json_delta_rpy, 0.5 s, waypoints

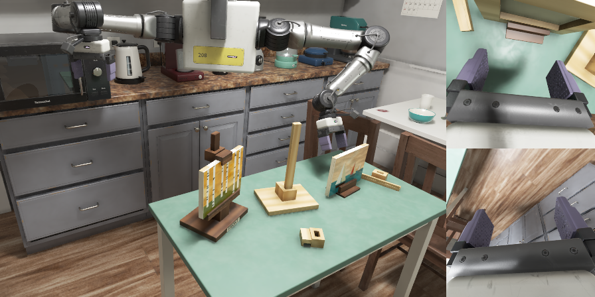R 510 -330 395, 0 0 -100, 0 -100 0, 94. L 308 474 133, 46 28 -84, 68 -72 13, 89. Base. Camera 1500 172 654, -90 -9 -43, -11 99 4

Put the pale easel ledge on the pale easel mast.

{"right": {"position": {"x": 0.1, "y": -0.1, "z": 0.2}}, "left": {"position": {"x": -62.5, "y": 108.6, "z": -32.9}, "rotation": {"roll": -8.6, "pitch": 18.3, "yaw": 10.8}}, "base": {"forward": 0.0, "left": 0.1, "turn_left": 0.0}}
